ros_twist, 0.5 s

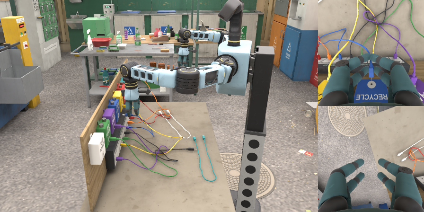R 401 -330 1116, 2 0 -100, 0 100 0, 30, tips 18 -23 131, 19 24 131, -19 23 131, -19 -24 131. L 468 389 1070, -2 -1 -100, -25 97 0, 0, tips 18 3 127, 19 -8 127, -19 -11 131, -19 12 131. Base. Camera -51 1533 1657, 29 -87 -40, -95 -32 -1

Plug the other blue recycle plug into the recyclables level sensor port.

right_twist: {linear: {x: 0.000, y: 0.000, z: 0.000}, angular: {x: 0.00, y: 0.00, z: 0.00}}
right_gripper: {position: 0.030}
right_thumb: {thumb_x: 0.000, thumb_y: 0.000, thumb_z: 0.000}
right_index: {index_x: 0.000, index_y: 0.000, index_z: 0.000}
right_middle: {middle_x: 0.000, middle_y: 0.000, middle_z: 0.000}
right_ring: {ring_x: 0.000, ring_y: 0.000, ring_z: 0.000}
left_twist: {linear: {x: 0.033, y: 0.011, z: -0.001}, angular: {x: -0.02, y: 0.03, z: -0.01}}
left_gripper: {position: 0.000}
left_thumb: {thumb_x: 0.000, thumb_y: 0.000, thumb_z: 0.000}
left_index: {index_x: 0.000, index_y: 0.000, index_z: 0.000}
left_middle: {middle_x: 0.000, middle_y: 0.000, middle_z: 0.000}
left_ring: {ring_x: 0.000, ring_y: 0.000, ring_z: 0.000}
cmd_vel: {linear: {x: 0.000, y: 0.000}, angular: {z: 0.000}}
